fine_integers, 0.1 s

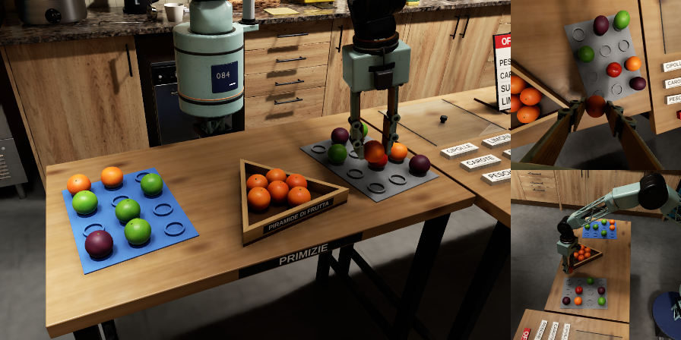R 999 -87 136, 5 17 -98, 47 87 17, 51. Base. Camera 1545 -789 591, -70 47 -53, 55 84 2
99892,-8688,13636,7551,30310,2724,5097,0,0,0

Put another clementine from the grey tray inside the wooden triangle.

99457,-13882,14265,6082,30566,4107,4922,9,24,2
